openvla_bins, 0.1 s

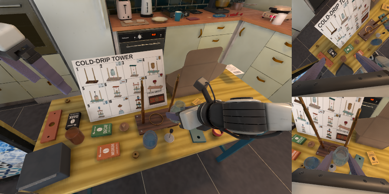R 122 63 475, -25 10 96, 92 -28 27, 58. L -293 -42 357, 8 54 84, 92 28 -27, 128. Base. Head 8 46. Camera 522, 0 -69 -72

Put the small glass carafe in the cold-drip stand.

114 127 138 128 127 126 108 128 128 128 128 128 128 255 128 128 128 128 128
